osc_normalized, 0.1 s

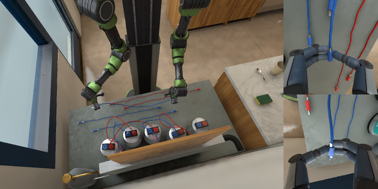R 245 -413 146, 23 2 -97, 94 26 23, 6, tips 0 -11 126, 12 11 130, -12 13 130. L 244 183 65, 10 -4 -99, -99 -13 -10, 6, tips 0 11 126, 12 -12 130, -12 -13 131. Base. Camera 764 -106 1250, -46 4 -89, 14 99 -3

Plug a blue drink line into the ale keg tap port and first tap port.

[0.074, 0.078, 0.136, 0.043, -0.044, 0.103, 1.00, 0.000, 0.000, 0.000, 0.000, 0.000, 0.000, 0.000, 0.000, 0.000, 0.036, 0.042, 0.048, -0.081, -0.020, 0.058, 1.00, 0.000, 0.000, 0.000, 0.000, 0.000, 0.000, 0.000, 0.000, 0.000, 0.000, 0.000, 0.000]
